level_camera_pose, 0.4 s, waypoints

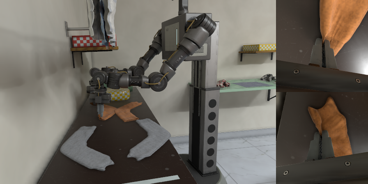R -310 336 1304, -7 100 -3, 68 7 73, 3. L -225 337 1042, -8 100 -1, 99 8 -13, 3. Base. Camera 1162, -1 20 98, 100 4 0
R422584576493600497568507573003 L444584510492600499599508487003 B500500500

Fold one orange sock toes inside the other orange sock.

R424576576471595490571529564003 L444576511469595497595531493004
